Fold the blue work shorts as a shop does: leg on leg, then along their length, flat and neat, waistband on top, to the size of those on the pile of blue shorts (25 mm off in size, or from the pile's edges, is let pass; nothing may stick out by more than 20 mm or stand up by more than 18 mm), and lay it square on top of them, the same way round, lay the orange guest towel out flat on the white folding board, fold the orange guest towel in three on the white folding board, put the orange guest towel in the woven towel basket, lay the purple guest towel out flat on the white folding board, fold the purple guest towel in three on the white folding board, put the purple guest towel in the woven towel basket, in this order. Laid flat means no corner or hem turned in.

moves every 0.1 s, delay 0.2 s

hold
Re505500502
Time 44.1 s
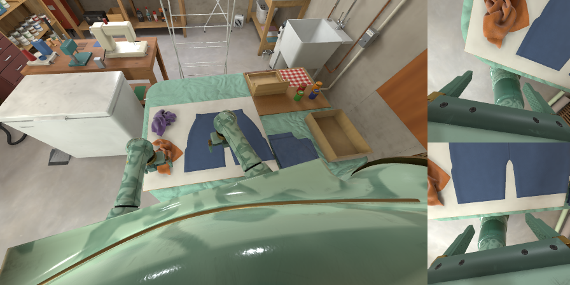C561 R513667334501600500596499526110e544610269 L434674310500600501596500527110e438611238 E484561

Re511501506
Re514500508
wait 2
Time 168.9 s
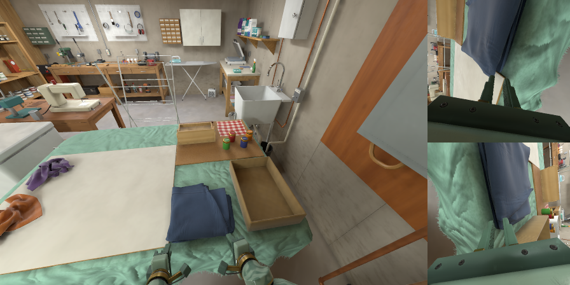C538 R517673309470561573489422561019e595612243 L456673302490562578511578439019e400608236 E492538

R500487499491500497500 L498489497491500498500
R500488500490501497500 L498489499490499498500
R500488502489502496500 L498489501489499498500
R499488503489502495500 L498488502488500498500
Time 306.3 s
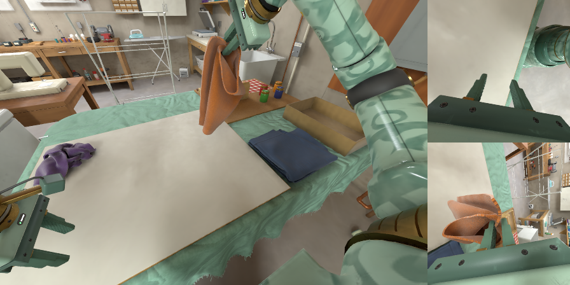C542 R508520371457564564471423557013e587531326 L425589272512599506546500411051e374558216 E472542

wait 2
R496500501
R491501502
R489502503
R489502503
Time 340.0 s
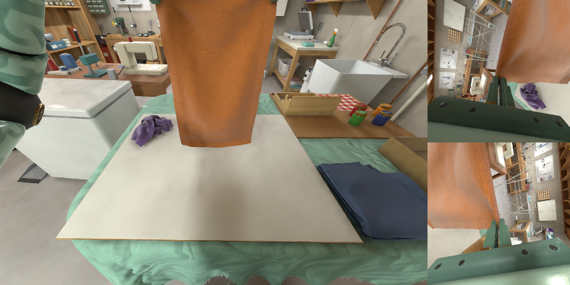C542 R535493365483546587500412547005e593515293 L469494365517546587500588453005e419526301 E500542

hold
hold
hold
hold
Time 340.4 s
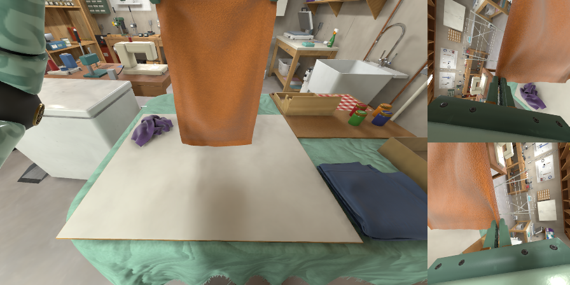C542 R535493365483546587500412547005e593515293 L469494365517546587500588453005e419526301 E500542

hold
hold
hold
hold
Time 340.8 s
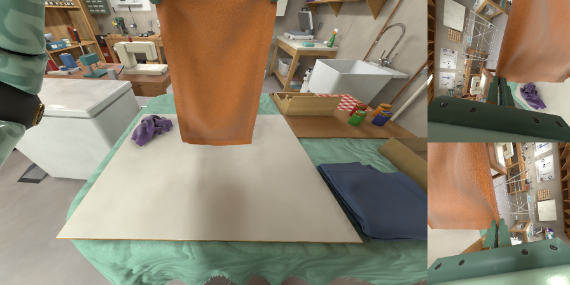C542 R535493365483546587500412547005e593515293 L469494365517546587500588453005e419526301 E500542

hold
hold
hold
hold
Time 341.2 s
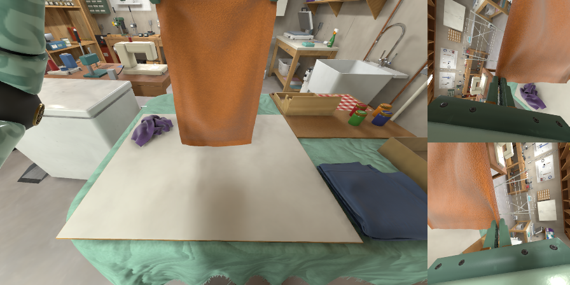C542 R535493365483546587500412547005e593515293 L469494365517546587500588453005e419526301 E500542

hold
R500500510501500500500 L500500510501500500500
R500500521 L500500520
R500501526502501500500 L500501525502500500500
R500500524 L500501523
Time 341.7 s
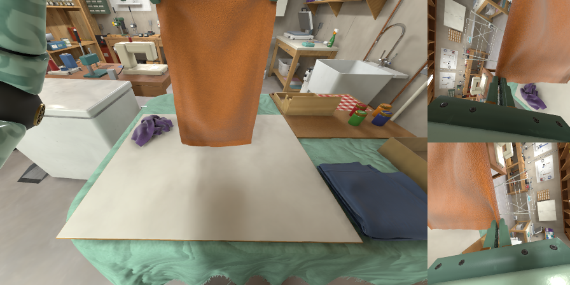C542 R535493367483546587500412547005e593516294 L470493367517546587500588453005e420526302 E500542

R500500521503501500500 L500500521502499500500
R500501520 L500500521502499501500
R500502521502500500500 L500502521502500501500
R500502521502500500500 L500503520502500500500
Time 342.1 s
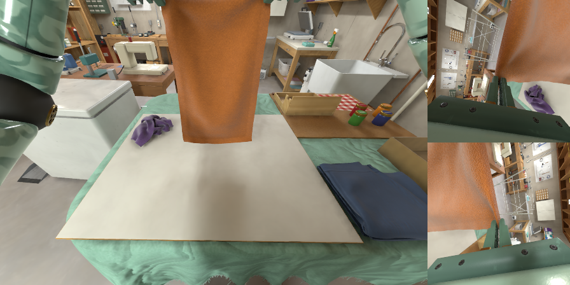C542 R535494376484545588500411546005e587517296 L469494376517545588500589455005e424526302 E500542

R500502519503501500500 L500503519502499500500
R500503518 L500503518502499500500
R500503517502501500500 L500503517503500500500
R499503517502501500500 L500503517
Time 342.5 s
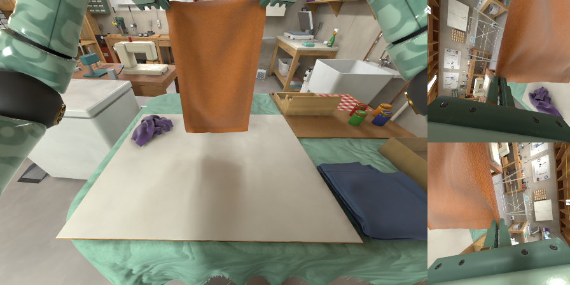C542 R535496387485542589500410543005e583518298 L470496387516543589500590457005e427526303 E500542

R500504516503500499500 L499504516502499500500
R500504515 L500504515502499500500
R501504514502501500500 L501504514
R500504514502501500500 L500504513502499500500
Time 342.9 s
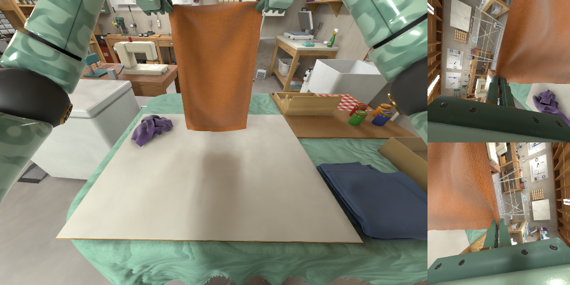C542 R535498395485540590500409541005e579519300 L470498395515540590500591459005e430526303 E500542

R500504513502501500500 L499505512502499500500
R500504512502501500500 L499505512502500500500
R500505511 L500504511
R500506511501500500500 L500506511
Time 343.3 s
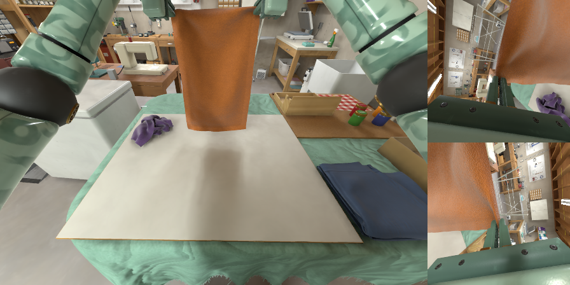C542 R535500402486538591500408539005e574519301 L470500402514538591500592461005e433525304 E500542

R500506511 L500507511
R500507511 L500507511
R500508510 L500507510
R500509509 L500508509
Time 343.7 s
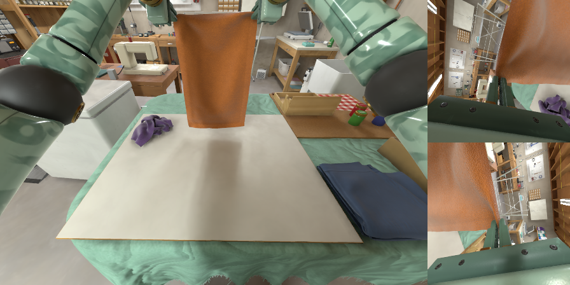C542 R535503407487537592500407538005e570520302 L470503407515537592500593462005e436524304 E500542

R500509508 L500509507
R500509506 L500510506
R500510504 L499511504
R500510503 L500510502
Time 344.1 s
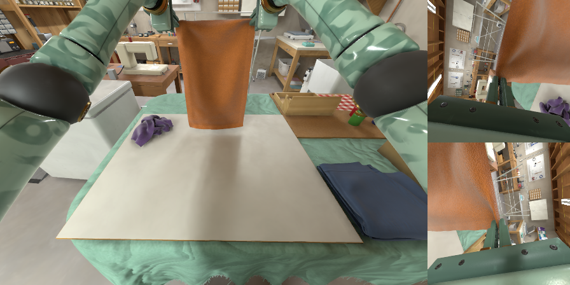C542 R535507412487537592500407538005e566520302 L470507412515537592500593462005e439524304 E500542

R500505501 L500505501
L500501500
hold
hold
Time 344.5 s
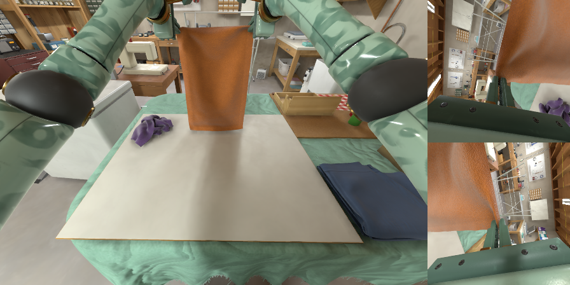C542 R535512414487537592500407538005e566523303 L470512414515537592500593462005e439526304 E500542

hold
hold
hold
R500498499
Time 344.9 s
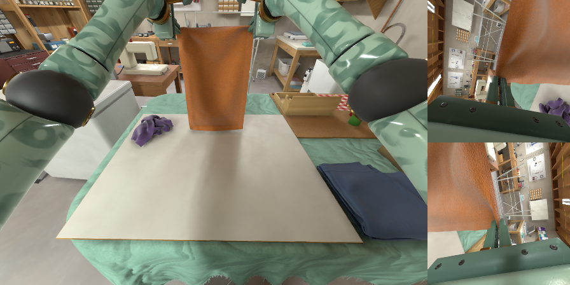C542 R535512414487537592500407538005e566523303 L470512414515537592500593462005e439526304 E500542

hold
hold
hold
hold
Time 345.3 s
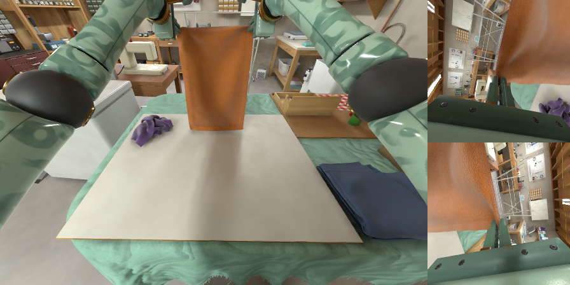C542 R535511414487537592500407538005e566522303 L470512414515537592500593462005e439526304 E500542

hold
hold
hold
hold
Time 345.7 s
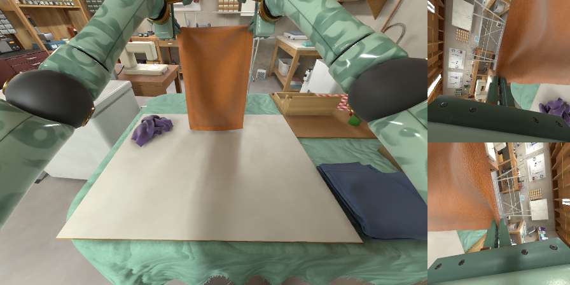C542 R535511414487537592500407538005e566522303 L470512414515537592500593462005e439526304 E500542

hold
hold
hold
hold
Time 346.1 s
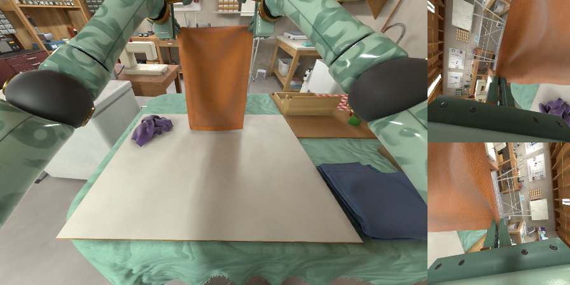C542 R535511414487537592500407538005e566522303 L470512414515537592500593462005e439526304 E500542

hold
hold
hold
hold
hold
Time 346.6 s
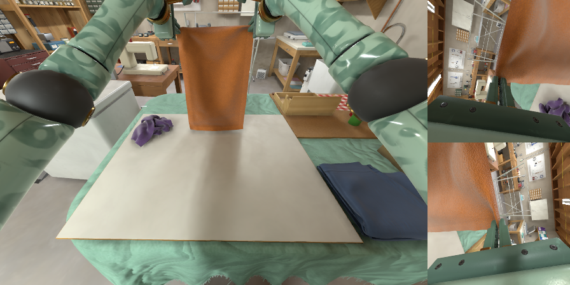C542 R535511414487537592500407538005e566522303 L470512414515537592500593462005e439526304 E500542

R501506494499500500500 L500506494498500500500
R501513490497500500500 L500513489496500500500
R500516488496500500500 L500516488496500500500
R499516488495500500500 L499516488496500500500
R500516487495500500500 L499517487495500500500
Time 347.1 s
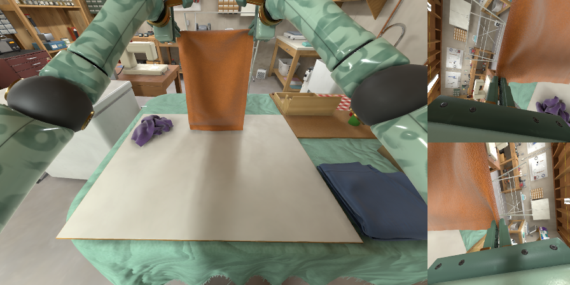C542 R535514412487539591500408540005e570525303 L470515412515540590500591460005e437529305 E500542

R500517486495500500500 L500517487495500500500
R501516486495500500500 L501516487496500500500
R500517486495499500500 L500516486495500500500
R499517486496499500500 L499517486495500500500
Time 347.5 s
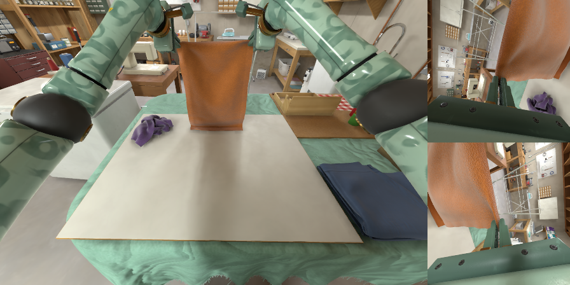C542 R535522406487546588500411546005e576530303 L470522406515546588500589454005e432536305 E500542

R500517486495500500500 L500517486496500501500
R500517485495500500500 L500517485495500500500
R500518484495500500500 L500518484495500500500
R500518484495500500500 L500518484495500500500
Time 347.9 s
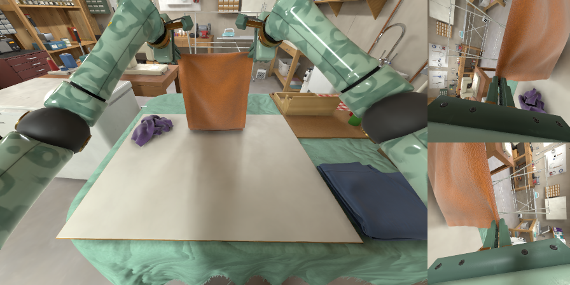C542 R535530400486552585500415552005e581535302 L469530401514552585500585448005e428543304 E500542

R500519484495500500500e512505497 L500519483495500500500
R500518483495500500500e512505496 L500519483495500500500
R501518482495500500500 L500518483495500500500
R500518482495500500500 L501518482495500500500
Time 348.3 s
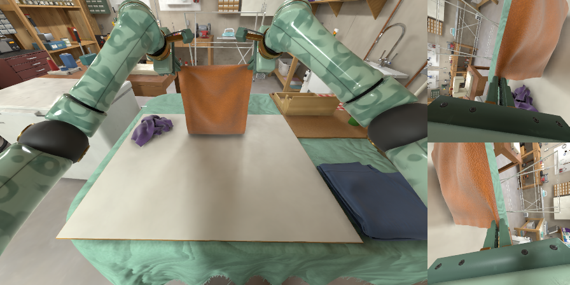C542 R535538394487557581500418558005e586538301 L470538393514558580500581442005e424549303 E500542

R500519482495500500500 L500519481495500500500
R500519481495500500500 L499519481496500500500
R500519480495500500500 L500518481495500500500
R500518480495500500500 L500517481495500500500
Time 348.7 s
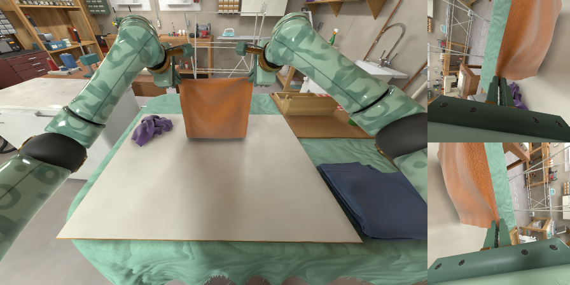C542 R535547386487562577500422563005e591542299 L469547386514563576500577436005e421555302 E500542

R501518480494500500500 L501517480495500500500
R500516481495500500500 L500517480495500500500
R500516480495500500500 L499516480495500500500
R500516479495500500500 L500516479495500500500
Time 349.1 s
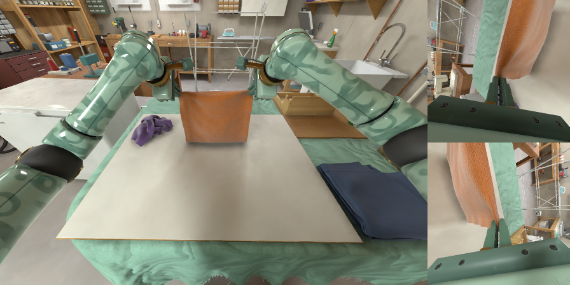C542 R535555377487568572500427569005e595546297 L470555377514568572500572431005e417560299 E500542

R500516479495499500500 L500515479495500500500
R500516478495499500500 L500516478495500500500
R500516477495500500500 L500516478495500500500
R500516477495500500500 L500517477495501500500
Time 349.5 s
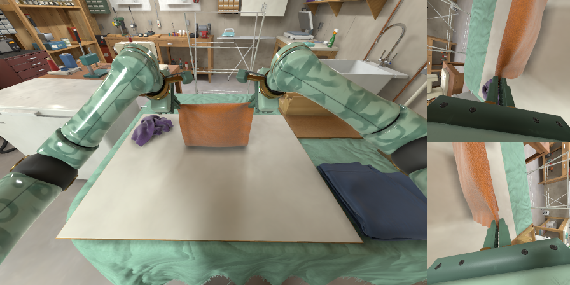C542 R535563368486572568500432573005e599548295 L469563368514573567500567426005e413564297 E500542

R501516477494500500500 L500516477495501500500
R500516476494500500500 L500515476495500500500
R500514476495500500500 L500513476496500500500
R500512476495499501500 L500512477495500499500
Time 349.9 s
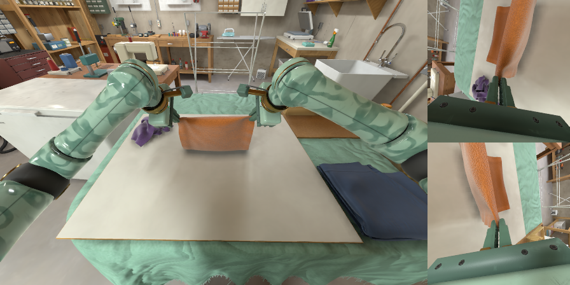C542 R535569360486576563500437577005e603550292 L469570360515577562500563422005e409567294 E500542

R500510477495499500500 L500510477495500499495
R500507477495500500500 L500507477495500500500
R500504477495500500500 L500504477495500500500
R501502477495499501500 L500501478495501499500
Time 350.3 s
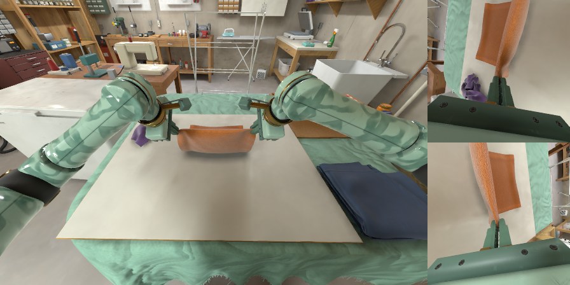C542 R535576348485581556500443582005e607551290 L469576348516581556500557418003e404568291 E500542

R501500478495499501500 L500500478495501499500
R500499479495500501500 L500499478495500500500
R500499479495500501500 L500499479495500499500
R500498478495499500500 L500499479495501499500
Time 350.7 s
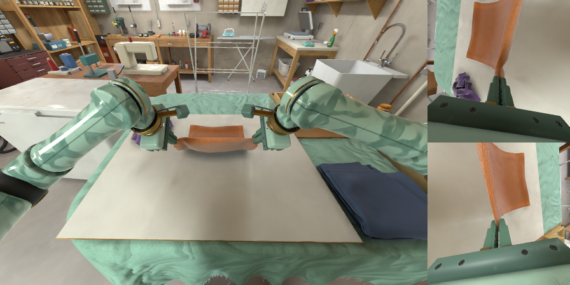C542 R535577338483585551500449586005e610550287 L469577338517585550500551414003e400566290 E500542

R500498478495499500500 L500498479495501499500e494493499
R500498479494500501500 L499497479495500499500e494493499
R500497479494500501500 L500497479495500499500e494491499
R501496479495499501500 L500496479495501499500e493490498
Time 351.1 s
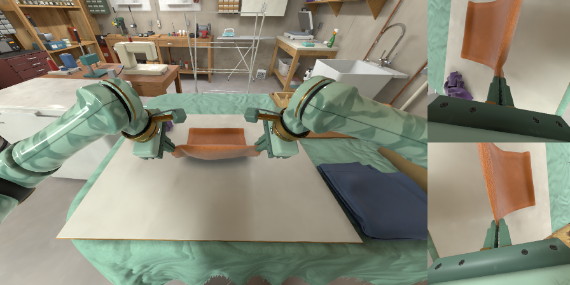C542 R535576329482588545500455589005e612547286 L469577329518588544500545411003e397562289 E500542

R501497480495499501500 L500497479495501499500e494491498
R500497480495499501500 L500497480495501499500e494491498
R500496480495500501500 L500496481495500499500e495490499
R500494479495500501500 L500493480495500499500e496488500
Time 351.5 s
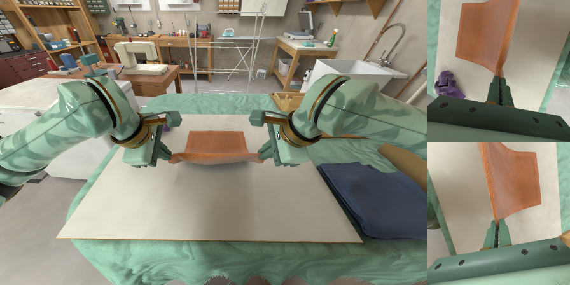C542 R535575321481590539500461592005e614544285 L469576321520590539500539408003e395558288 E500542

R501492479496499501500 L500491479495501499500e496487500
R501489479496499501500 L500489478496501499500
R500486479495500501500 L499487479496500499500
R500485479495500501500 L499485480495500499500
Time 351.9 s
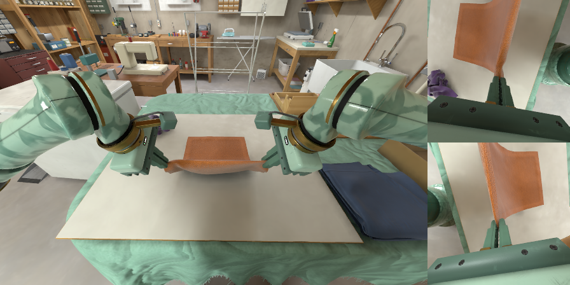C542 R535573311479592532500467594005e616540283 L469573311522592531500532405003e392553288 E500542

R500485480496499501500 L500484481495500499500
R500486484496499501500 L501485483496500499500
R500487486495500501500 L500487486496501499500
R500488488496500500500 L499489489496501499500
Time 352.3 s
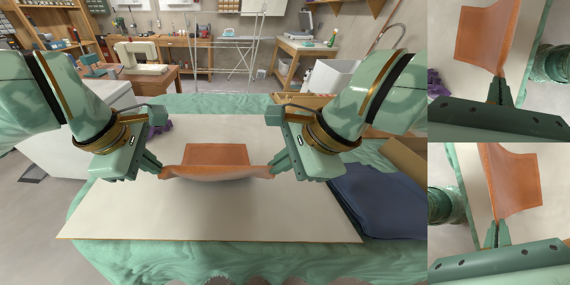C542 R535566302477594526500473596005e617534281 L469567302524594525500526403003e391545288 E500542

R500490490497500500500 L500490491497500500500
R500491492497500501500 L500491492498500500500
R501492493497499501500 L500492493498500499500
R500492494498499501500 L500492494497500499500
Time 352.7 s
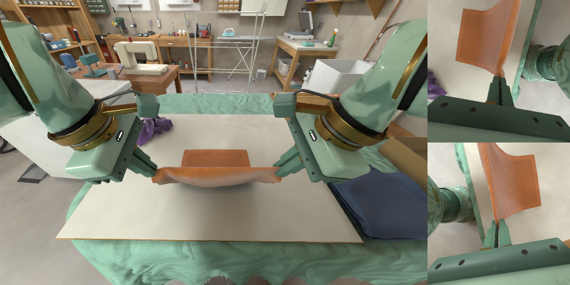C542 R534561297476595521500478598005e617529280 L469561297525595520500521402003e390539287 E500542

R500493496498500501500 L500493495
R500496498 L500496497499500500500
hold
hold
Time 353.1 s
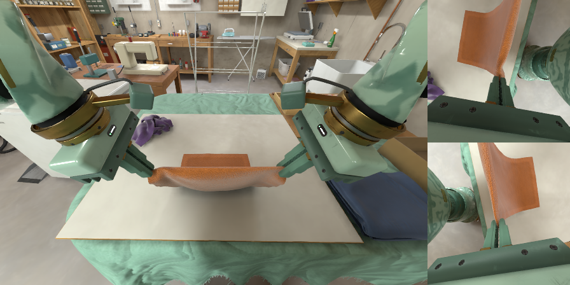C542 R534558295474595518500482598005e618527279 L469558295526595518500518402003e390536287 E500542

hold
hold
hold
R500500499
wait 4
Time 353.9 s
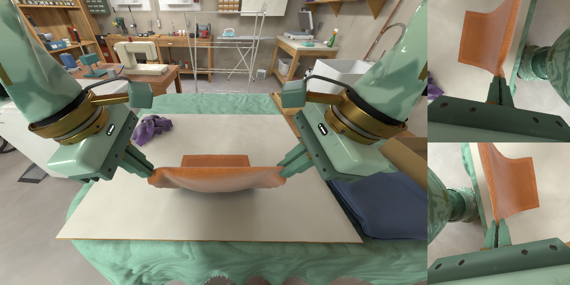C542 R534558294474595518500482598005e617527280 L469558294526595517500518402003e389536287 E500542

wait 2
R501503499499500500500 L500502499499500500500
R501506499 L500506499e501508501
R500507499499500499500 L500507499499500500500
R500507499498500499500 L500508499499500501500
R500508499 L500509499498500501500
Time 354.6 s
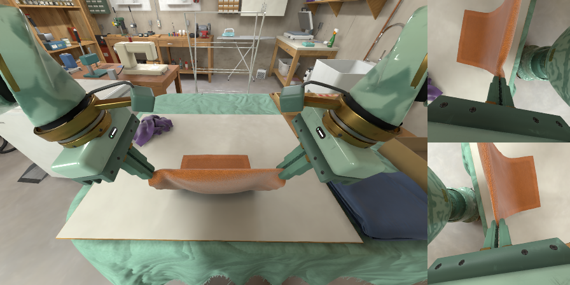C542 R535560294474595517500483598005e618528280 L469560294526595516500517401003e390538287 E500542

R501510499498500500500 L500509498
R501511498498500499500 L500510498498500501500
R500511498498500499500 L500511498498500501500
R500513498498500499500 L500513499498500501500
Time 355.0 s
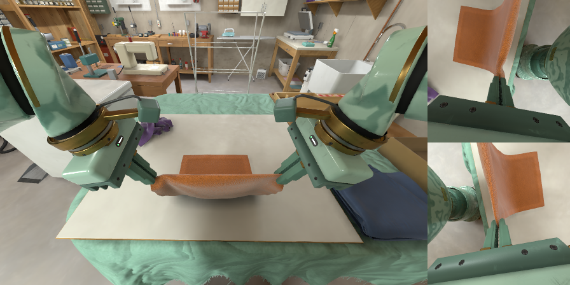C542 R535564294475596514500485599005e618531280 L469564294525596514500515401003e390541287 E500542

R501514498498500499500 L500514499498500501500
R501515499498500499500 L501515498498500501500
R501517499497500499500 L501517498497499501500
R500518499497500499500 L500518499497499501500e503517500
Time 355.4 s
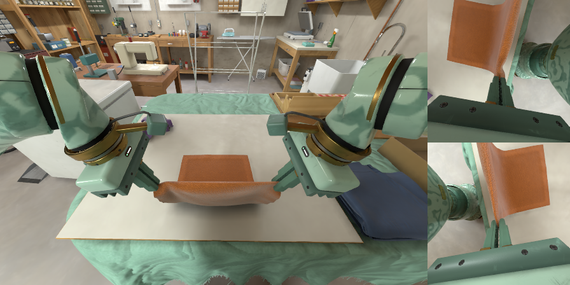C542 R535570294477597512500488599005e617534281 L470570294524597511499511401003e390544287 E500542

R500519499497500499500 L500519499497500501500e502518499
R501521498496500499500 L501521499497500501500
R501521498496501499500 L501521498496500501500
R501522499495501499500e498517501 L501522499495500502500
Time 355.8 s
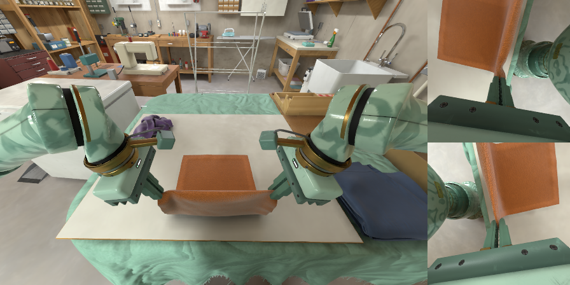C542 R535579293478597507500493600005e617539281 L470579293522597507500507400003e391551287 E500542

R501522501494500498500e497518502 L500522501494500502500
R500522505493500498500 L500522505492500502500
R500522508492500498500 L500522509492500502500
R500522512492500498500 L500523511492500502500
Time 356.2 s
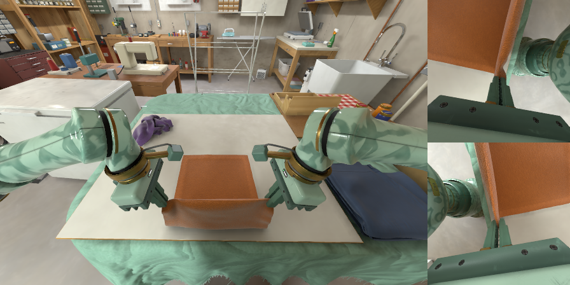C542 R535589294481598499500501600005e617546282 L470589294520598498500498400003e392558286 E500542

R500521514492500498500 L500522513492500502500
R500520513492500498500 L499520513492500502500
R500519513492500498500 L499518513492500502500e509512502
R500517514492500498500 L500516513493500501500
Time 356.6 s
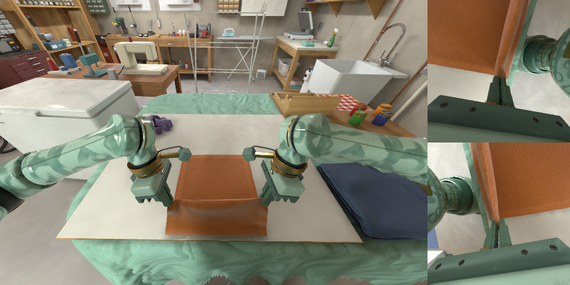C542 R535599299484598486500514599005e613552284 L470599299516598485500485401003e394564286 E500542

R499515514492499499500 L500515514493500501500
R499513514493499499500 L500514514493501501500
R500512514494500499500 L500512514493501501500
R500511513494500499500 L500511513494500501500
